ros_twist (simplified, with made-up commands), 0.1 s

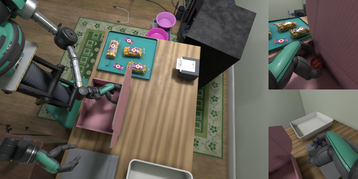R 460 -339 1044, 54 46 -71, 66 -76 1, 34, tips 15 22 125, 21 71 125, 4 71 125, -12 72 122, -28 74 109. L 556 -24 886, 62 -19 -76, -30 -95 -1, 57, tips 15 -11 124, 24 -83 125, 6 -83 125, -10 -40 66, -21 -39 60. Base. Camera 679 -238 1703, -5 32 -95, 98 21 2

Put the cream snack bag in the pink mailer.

right_twist: {linear: {x: 0.000, y: 0.000, z: 0.000}, angular: {x: 0.00, y: 0.00, z: 0.00}}
right_gripper: {position: 0.035}
right_thumb: {thumb_x: 0.000, thumb_y: 0.000, thumb_z: 0.000}
right_index: {index_x: 0.000, index_y: 0.000, index_z: 0.000}
right_middle: {middle_x: 0.000, middle_y: 0.000, middle_z: 0.000}
right_ring: {ring_x: 0.000, ring_y: 0.000, ring_z: 0.000}
right_little: {little_x: 0.000, little_y: 0.000, little_z: 0.000}
left_twist: {linear: {x: -0.025, y: -0.005, z: 0.154}, angular: {x: 0.00, y: 0.00, z: 0.00}}
left_gripper: {position: 0.057}
left_thumb: {thumb_x: 0.000, thumb_y: 0.000, thumb_z: 0.000}
left_index: {index_x: 0.000, index_y: 0.000, index_z: 0.000}
left_middle: {middle_x: 0.000, middle_y: 0.000, middle_z: 0.000}
left_ring: {ring_x: 0.000, ring_y: 0.000, ring_z: 0.000}
left_little: {little_x: 0.000, little_y: 0.000, little_z: 0.000}
cmd_vel: {linear: {x: 0.000, y: 0.000}, angular: {z: 0.00}}
